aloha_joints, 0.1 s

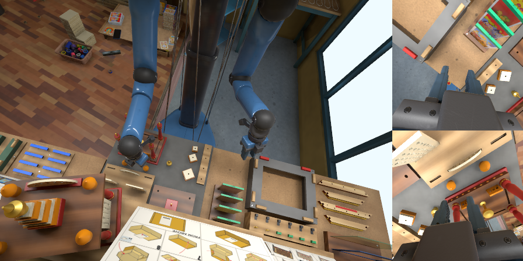R joints -9 18 78 0 -101 30, 520 -141 932, -9 -1 -100, -35 -94 4, 35. L joints 16 -8 127 -4 -105 13, 403 323 1034, 22 13 -97, 50 -86 0, 35. Torso joints 829. Base. Camera 764 65 1822, -47 1 -89, -22 97 13
[0.279, -0.131, 2.208, -0.065, -1.827, 0.222, 0.37, -0.164, 0.312, 1.361, 0.007, -1.762, 0.523, 0.37, 0.829, 0.000, 0.000, 0.000]

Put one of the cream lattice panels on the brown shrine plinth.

[0.279, -0.131, 2.208, -0.065, -1.827, 0.222, 0.37, -0.172, 0.334, 1.341, -0.011, -1.756, 0.371, 0.37, 0.829, 0.000, 0.000, 0.000]
